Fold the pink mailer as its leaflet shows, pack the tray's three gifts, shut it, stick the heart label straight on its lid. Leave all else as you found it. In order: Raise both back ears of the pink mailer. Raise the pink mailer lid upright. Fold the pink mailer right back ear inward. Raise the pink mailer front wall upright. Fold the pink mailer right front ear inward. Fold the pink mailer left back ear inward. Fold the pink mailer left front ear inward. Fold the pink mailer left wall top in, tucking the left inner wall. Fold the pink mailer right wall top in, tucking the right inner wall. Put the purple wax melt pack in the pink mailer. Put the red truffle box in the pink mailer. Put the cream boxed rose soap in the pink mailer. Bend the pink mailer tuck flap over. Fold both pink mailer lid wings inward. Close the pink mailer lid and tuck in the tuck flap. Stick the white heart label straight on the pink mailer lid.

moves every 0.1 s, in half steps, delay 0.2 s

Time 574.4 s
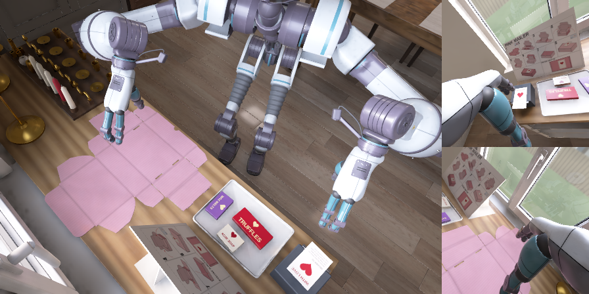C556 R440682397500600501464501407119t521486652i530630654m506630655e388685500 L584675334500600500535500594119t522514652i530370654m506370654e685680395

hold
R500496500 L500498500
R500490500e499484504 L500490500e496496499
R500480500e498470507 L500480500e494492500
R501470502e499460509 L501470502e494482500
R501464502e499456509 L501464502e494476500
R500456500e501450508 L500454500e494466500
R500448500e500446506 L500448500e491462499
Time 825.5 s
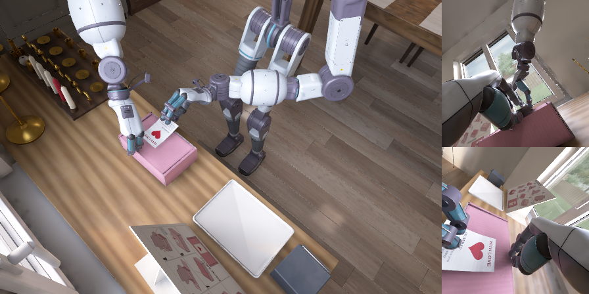C556 R441711393489598483541489409000t518548651i532561654m506564654e409581501 L467711422442546433530589535017t523461652i530424655m506424654e621698467

Rt503516494i499492497m501494497 L487538486508500493500t499501501
R501510504t502506497i497501500m500496498 L489534487508500493500i500502500m500500501
R511508513t501497501i498507503m500498500 L492532490t501500500i500506499m500504500
R521510524t501492502i500510504m499500500e492500513 L492532488i500507498
R527510531t501492502
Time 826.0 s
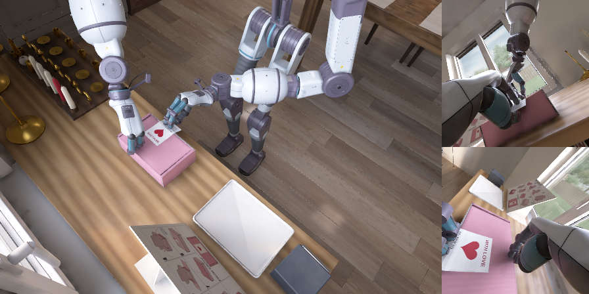C556 R441712393489598483541489409000t518556648i533557652m505564654e409581502 L468718423445553435535585541018t521458652i530421656m506418654e622699472

R529512535
R529512535
R529514535t501503499i501501500m501499499
R529514535t502515495i500492497m501495498
R529514536t504525491i498485493m501492496
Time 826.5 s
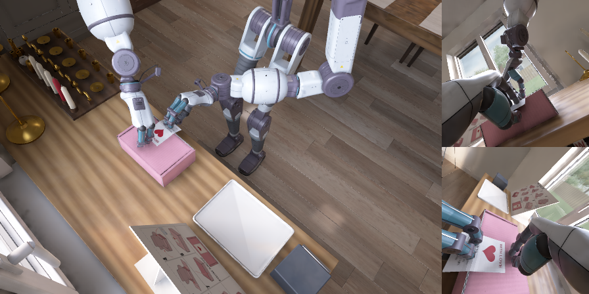C556 R449711402489598483541489409000t519548650i533563654m505564654e406582506 L468719423445553435534585540021t522458652i530419656m506416654e622699472

R538516542t503522491i497482492m501492496 Li500509498
R544514548t501510496i496487494m501495497
R513498521t500501500i496501501m501497499 L490526482t500496499i500510498
R495484491t500494502i497506503m500499500 Lt500495499m500508499
R471478447t499489504i499507503m500501501 Lt500496499
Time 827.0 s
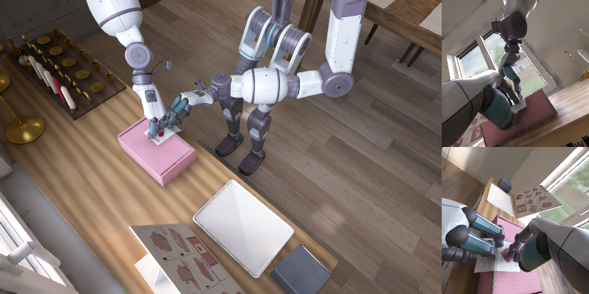C556 R456712411489598483540489409000t520560647i534556652m505563654e404584512 L468719423445553435534585540023t522461652i530419656m506416654e622699472

R455480412t499489503 Lt500498499i500510497
R453496400 Lt500499500
R457510407t499490502i501504501
R472524438i501504502m500501501
R484528472
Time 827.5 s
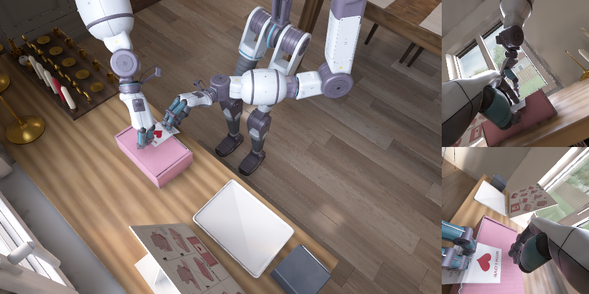C556 R448708394489598484541489409000t518555648i533563655m505564655e408578503 L467719422445553436534585541022t522459652i530418656m505414655e621699471

R497522497t501509497i499494497m500497498 Lm500509499
R501514508t503520493i498487494m501493496
R511514520t505525491i497483492m501491495e492506509
R521512529t504518494i498488495m501493497
R527510535t502508497i497496498m501496497
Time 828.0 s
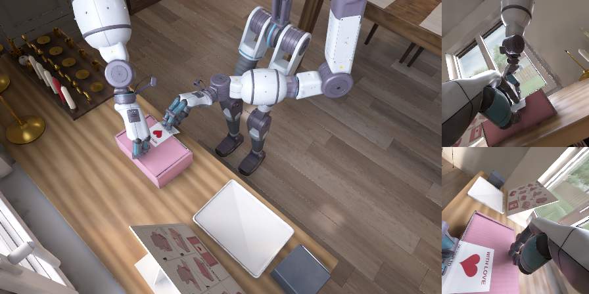C556 R446711389489598483541489409000t518555648i533560653m505563654e411581497 L468719422445553436534585541022t522458652i530418656m505414655e621699471

R529510536t501499500i498504502m501498499
R529510536t500493502i499508503m500500499
R531510536t500491503i500507503m500500501
R531512536i501507503
R535512541
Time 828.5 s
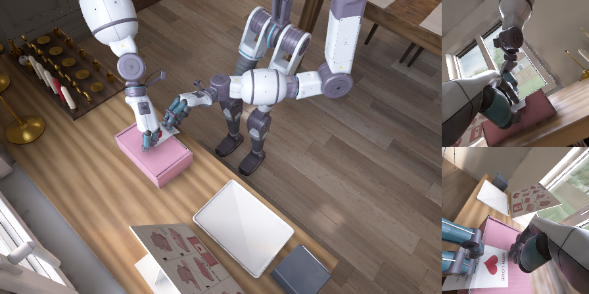C556 R453712398488598483541489409000t518557648i532559653m505565655e408582502 L468719422445553436534585541022t522459652i530418656m505414655e621699471

R533514540i501503501
R529514535t501503499i500498499m500498498
R519512523t503515495i499490496m500494497
R509512514t505525490i498484492m501491495 Lt500498499m500501499
R505512509t504520492i498486493m501493496 Lt500497499i500501500
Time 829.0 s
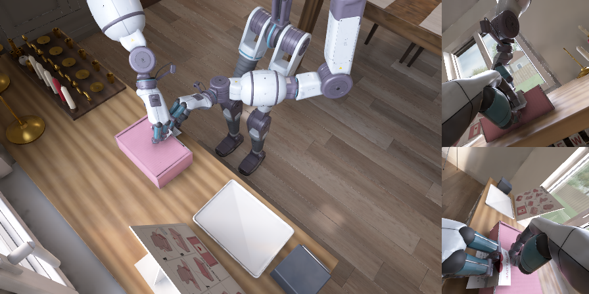C556 R460712406489598483541489409000t518551650i533563655m505564655e406584507 L467722421446555437536583542012t522458652i530428653m505424654e621699471

Rt502509497i497492496m501496498 Lt500497499m500499500
R505508509t500497501i495500500m501499499 Lt499500500m500499501
R499496504t499490503i496505502m500501500 Lt500501500
R487486494t499489503i498505502m500501500
R449478475t499489504i500503502m500501501e508462491
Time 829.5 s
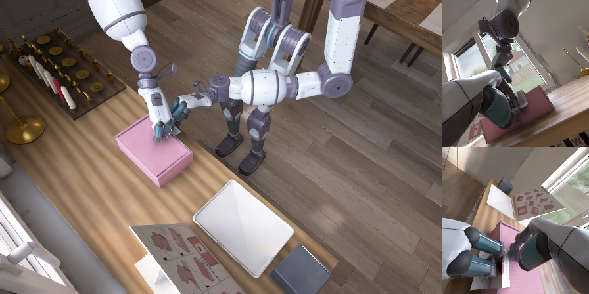C556 R460712407489598483541489409000t520561647i533560653m505563654e406584508 L467721422446555436536583542009t522457652i530429653m506425653e621699471

R410482461t499489503 Lt500498500i500502500
R390496457i501503501 Lt500497500m500500501
R397516466t498489502i501503501 Li500502500
R431526477m499502501 Lt500499500m500501500
R470526487i502504501m499503501 Lt500501500
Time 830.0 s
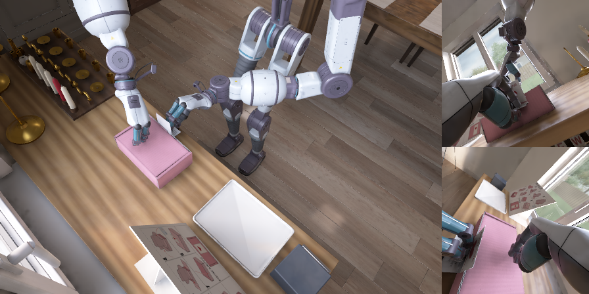C556 R442709399489598484541489409000t519559647i533562654m505563654e407577506 L467722421446556437536583543007t522455652i530430653m506425654e621699471

R499522498i500501500 Lt500502501
R507512508t501508498i499494498m501497499 Lt499507502i500493501m500498500
R517514519t503520493i498487494m501493496 Lt499507502
R515514520t504525491i497484492m502491495 Lt499506502
Rt503516494i497490495m501494496 Lt500504501
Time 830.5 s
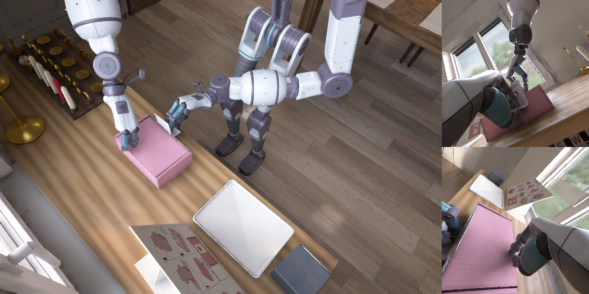C556 R436711397489598483541489409000t518552649i533562655m504564655e407580506 L467722421446556437536583543012t521459653i530428654m506425654e621699471

Rt502506498i497500500m501496498
R500500500500500500500t501497501i498506503m501498499 Lt500501500i500498501
Rt501491503i500509504m500500501 Lt500500499
Rt501491503i501508503 Lt500499500
Rt501491503i501507503 Lt500498499
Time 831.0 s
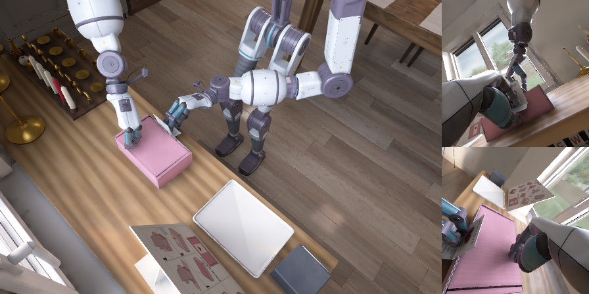C556 R438711399489598483541489409000t517558647i532558653m505565655e406581507 L467722422446556437536583543018t521463654i530425654m506424654e621699471

hold
Rt500492502i502507503
R506510504 Lt500499500
R515514512501500502500t501504498i501499499m501497498
R525518523t503517494i499492496m501494496
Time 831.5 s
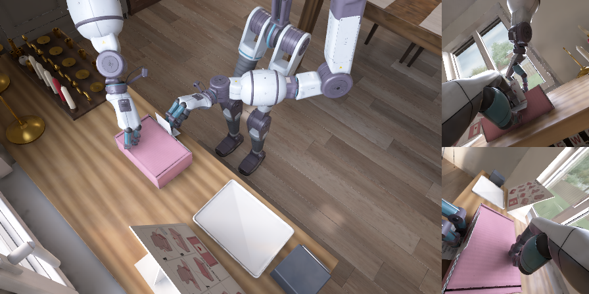C556 R438711399489598483541489409000t517550650i533562655m504565655e406581507 L467722421446556437536583543017t521461653i530423655m506424654e621699471

R533518533t505525491i498486493m501491495
R533516540t504519493i499492495m501494496
R531514542t503510497i499501499m501496498
R531512542t502501500i499508503m501498500
R533514540t501493503i500512505m501500501
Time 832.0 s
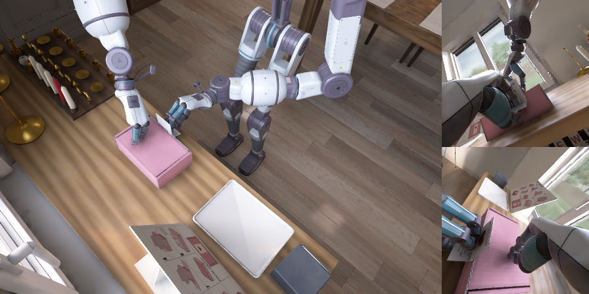C556 R444712404488598483541489409000t517557648i533552651m504564654e404582511 L467722421446556437536583543017t521460653i530423655m506424654e621699471

R533514540t501492502
R535516539i502509504m500499500
R527516531t501493501i503508503
Ri503508503
hold
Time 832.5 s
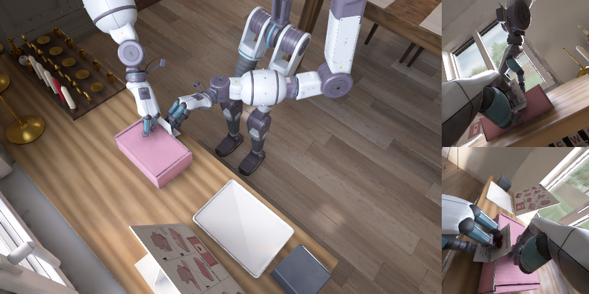C556 R451712413488598483541489409000t516553649i531557653m505566656e402584517 L467722422446556437536583543017t521460653i530423655m506424654e621699471

Rt501500500i502505502m501499499
Rt502512496i501498499m501496497 Li500502500
Rt503522491i501492495m501492495 L499498498t500496500i500506500m500503501
Rt503523490i500490494m501492495 L499496498t500495500i500507499m500504500
Rt502512495i499496498m501494497 L497494499t500495500i500507499m500505500
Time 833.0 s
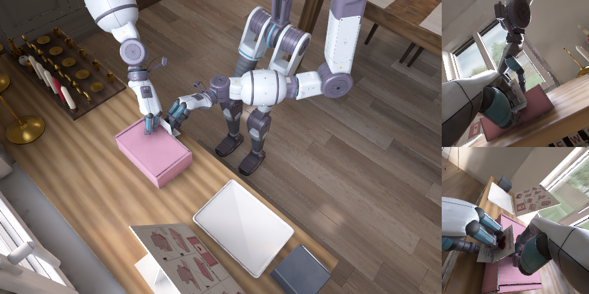C556 R452712414489598483541489409000t517552649i533559654m505564654e402584518 L467722421446556437536583543016t521460653i530424655m506424654e621699471

Rt500501500i499504503m501497499 L498494501t500495500i500506500m500505500
Rt499494502i499508504m500499500 L498494501t500496500m500505500
Rt499491503i500510504m500500501 L500494500t500496500i500504500m500505500
L499494498t500495500m500505500
Rt500494502i503510504 L499494496t500499499m500500499
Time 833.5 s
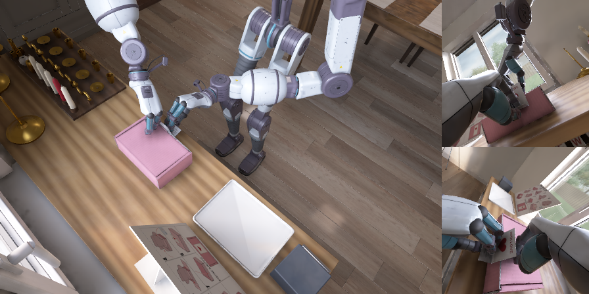C556 R452712415489598483541489409000t517555648i532555652m505564655e402584518 L467720422446556437536583543001t522453653i530433655m506431655e621699472

L499496496t500494498i499506498m500501499
Rt501495501 Lt501489495i499509496m500502498
Rt500495501 Lt501486495i499510496m500504498
Ri503510504m500499499 L498500501
hold
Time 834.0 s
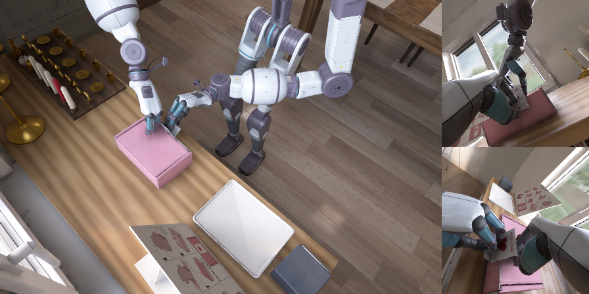C556 R452712415489598484541489409000t516552648i532556652m505565656e402584518 L467719421446556437536583543000t521452653i529435654m506432654e621699472

hold
hold
R494508496t501499500
R491502492m501499499
R488498489t502504499i502506502m501498499
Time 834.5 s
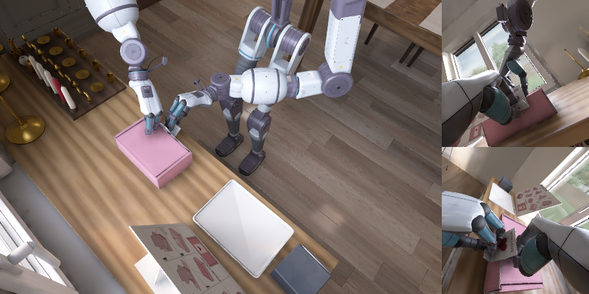C556 R452712415489598484541489409000t515549649i532556653m505564655e402584518 L467719422446556437536583543000t521451652i529436654m505433654e621699472

R487492492t503515496i500496498m501494497
R478484491t504525491i498486493m501491496
R469476490t503520493i497488494m501492496
R464474487t502509496i497498498m501494497 L503500503
R458472489t501500500i498505502m500496498 L506500504
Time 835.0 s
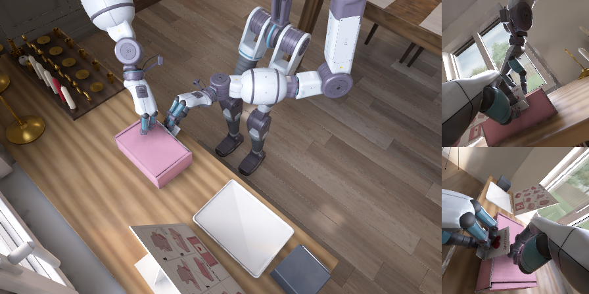C556 R448709412488598483541489409000t518557647i535555651m505564655e402581518 L467719421446556437536583543000t521451652i529436654m505433654e621699472

R432462494500502500500t500493502i498508504m500499500 L506496506
R403446500500506500500t500491502i499507503 L509494508
R389438504500508500500i500505502m500499500 L510490511
R394442507500506500500 L512486515
R434466504500504500500t500498501 L513484514
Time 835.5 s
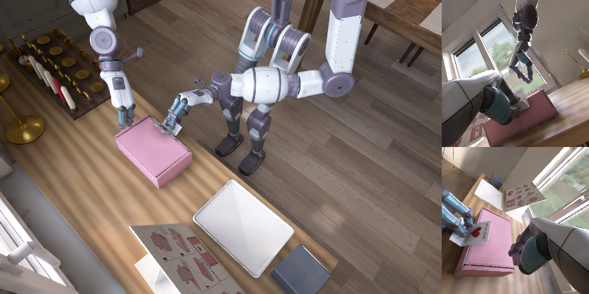C556 R433700410488598483539489409000t518554648i533562655m505564655e402570521 L468718422446556437536583543000t521451652i529436654m505433654e623699472

R475488500t501504500i501500500m500498499 L512484511
Rt502514495i500493497m501495497
Rt504524490i499487493m501492495 L503496501
Rt503517493i499492496m501494496 L500500500
Rt502508497i499502500m501497498
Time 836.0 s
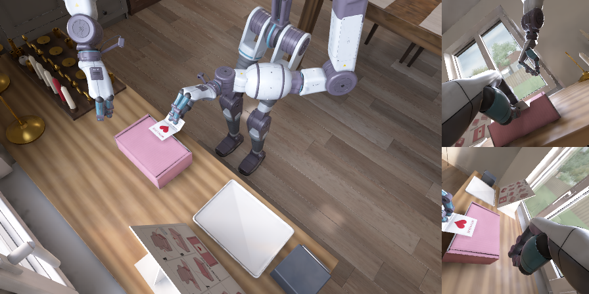C556 R418692411488598483536489408000t517552649i533557653m505563654e402562524 L471714425446556437536583543000t521451652i529436654m505433654e626698474

Rt501499500i500509503m501499500
Rt501493502i500510504m500500501
Rt501493502m500499500 L501502502
L501502504
Rt501503500i499497499m500498499
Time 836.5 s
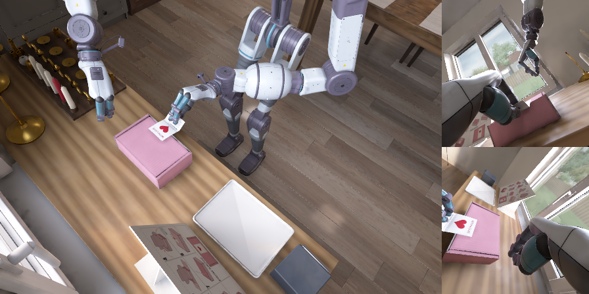C556 R418692411487598483536489407000t518552649i533562655m505565655e402562524 L471714425446556437536583543000t521451652i529436654m505433654e626698474

Rt503515495i498489495m500495497
Rt504525491i497483492m501492495
Rt504520492i498487493m501493496
Rt502510497i497495498m501496498 L503496501
Rt501500500i497503501m500497499 L503488503
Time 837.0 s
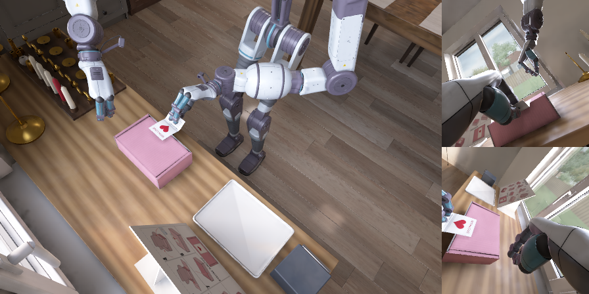C556 R418692411487598483536489408000t519555648i534558653m505563654e402562524 L471714426446556437536583543000t521451652i529436654m505433654e626698475

Rt500493502i497507503m500499500 L506480504
Rt501492502i499506502m500501500 L506478504
Rt501493502 L506476504498500501500
Rt501494502 L503468501493502504500
L504462499492504507500
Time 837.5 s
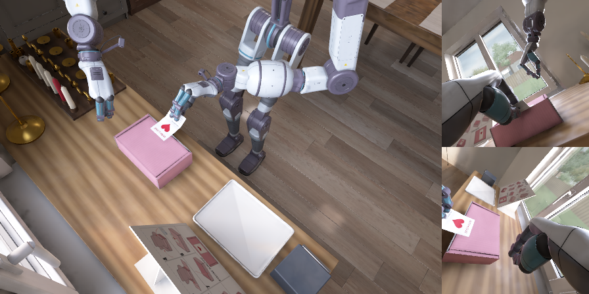C556 R418692411488598483536489408000t518555649i532561654m505564655e402562524 L472710427446556437536583543000t521451652i529436654m505433654e627698475

Rt502509498i499494498m500496499 L503462497491504510500
Rt503520493i498487494m501492497 L498462494491504510500
Rt504525490i498484492m501491496 L491464486490504508500
Rt503516494i498489495m501494497 L485464480490504508500
Rt502506497i497498499m500497498 L482466479492502507500
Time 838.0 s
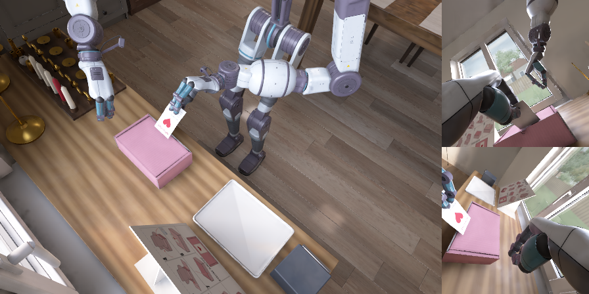C556 R419692411487598483536489407000t519555649i534560654m505563654e402562524 L472700426441547435532588535000t521451652i529436654m505433654e629697472

Rt500496501i497505502m500499499 L478468474494502506500
Rt500491502i498506502m500501500 L472476467
Rt500492502i499505502 L468482462
Ri500504502m500501501 L465484461e466504474
L465488461
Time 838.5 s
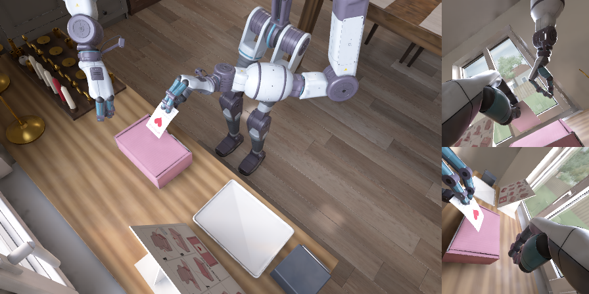C556 R418692411487598483536489407000t518556648i532560653m505564654e402562524 L466692419437541434528591530000t521451652i529436654m505433654e624697466

L466496463
Rt501509497i499493497m500496498 L467506467
Rt503520493i498486494m501492496 L467506467
Rt504524490i498483492m501491495 L474504473
Rt503516494i498490495m501494497
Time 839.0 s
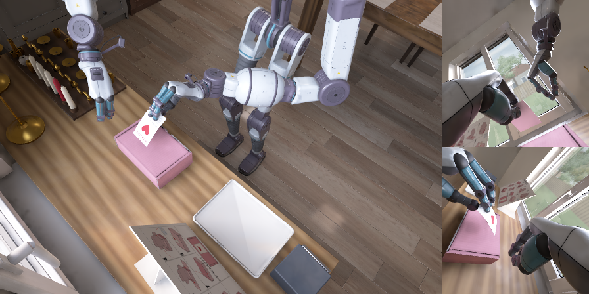C556 R418693411487598483536489407000t519552649i532562654m505564654e402562524 L457690409437541434528591530000t521451652i529436654m505433654e615698460

Rt502505498i496498499m501497498
Rt500496501i497506502m500499499 L503500501
Rt500491503i498507503m500501500
Rt500491503i500505503
R503502497i501504502m500500501 L497506499
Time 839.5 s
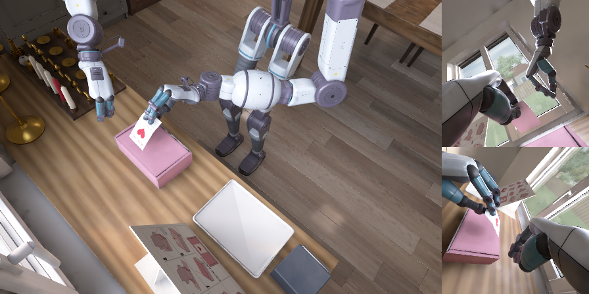C556 R418692411487598483536489408000t518558648i532560653m505564654e402562524 L455691406437541434528591530000t521451652i529436654m505433654e612698458

R521512487 L489528498503494503500
R542524475 L481548494506490506500
R555532468t501508497i500496498m501496498 L481546494504492505500
R554530467t503519492i500490495m501493496 L487526492
R545520472t503521490i500489494m501492495e512516462 L499518498
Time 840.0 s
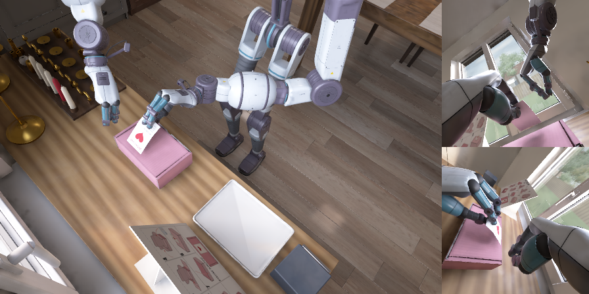C556 R424696408488598484536489407000t518550650i532561655m505565655e402565521 L452697406439541432524591533000t521451652i529436654m505433654e608699460

R536518481t502513495i500496498m500496498e510512469 L509520508
R528514484500500500500t501503499i499506502m500498499e507514477 L513522513
R529518486t501496502i500511504m500500501e505520479 L511522513
R531518481t501494502i501511504m501501501e507522478 L508526510
R533518480t501495501 L507530508
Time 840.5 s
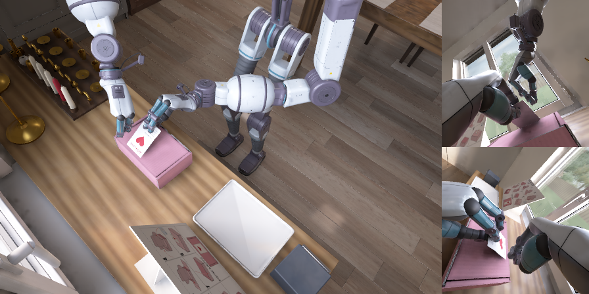C556 R434701402488598484536490407000t517554649i533555652m504564654e405570512 L453703407439541432524591533000t521451652i529436654m505433654e607700461

R523516488 L506524506
Rt501503499i499498499m500498499 L503510503
R500496500t503515495i498490495m500494496
Rt504525491i497483492m501491495
Rt504520492i498488494m501493496
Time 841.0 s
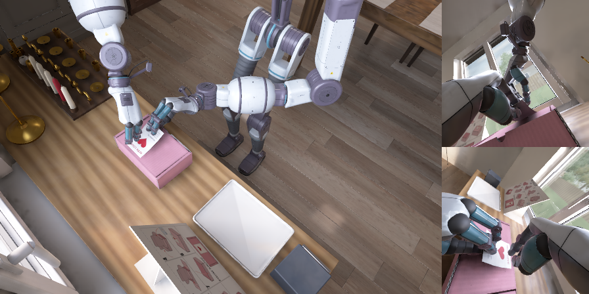C556 R440704398487598484536489407000t518551650i533562655m505564655e406574507 L454707408439541432524591533000t521451652i529436654m505433654e609699461

Rt502510497i497496498m501496498
Rt501500500i497503501m501498499
R500498500t500493502i497507503m501500500
Rt500491503i499506503m500500501 L500500500
Rt500492502m499500500
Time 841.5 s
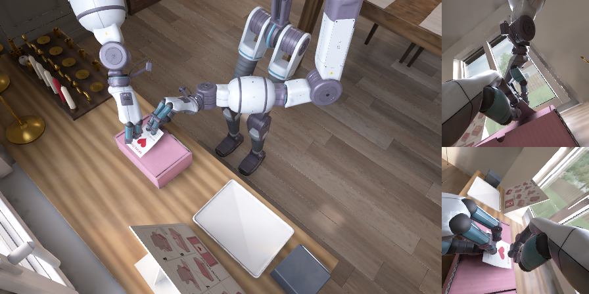C556 R440704399488598484536489407000t519558648i533559653m505564654e406574508 L454707408439541432524591533000t521451652i529436654m505433654e609699461

hold
hold
R512510492t501503499i499497498m501498499 L502500499
R523520488500502500500t503515495i498489495m501495497 L504500501
R522528490t504525491i498484492m501491496 L504500501
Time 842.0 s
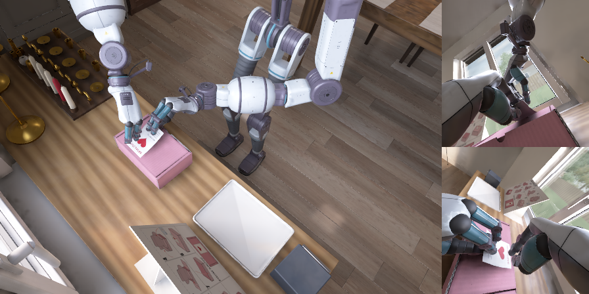C556 R440704399488598484536489407000t518550650i533564655m504565655e406574508 L454707408439541432524591533000t521451652i529436654m505433654e609699461

R508528497t504521492i498487494m501493496
R500526500t502510496i497494497m501496498 L500498500
R499524503t501498500i497503501m501498499
R500518500t500491503i498506503m501500501
R500514500t500490503i500506503m500501501
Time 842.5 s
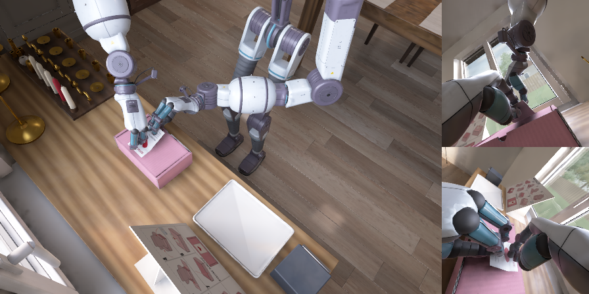C556 R443711397487598484535490407000t519560648i534558652m505564654e407580505 L455707408439541432524591533000t521451652i529436654m505433654e609699461

R500516500t500491503
R497516499t500492502i502507503
R492514494t500492502i502508503
R485514486t500492502i503509503m500502501
R481512481t500493501
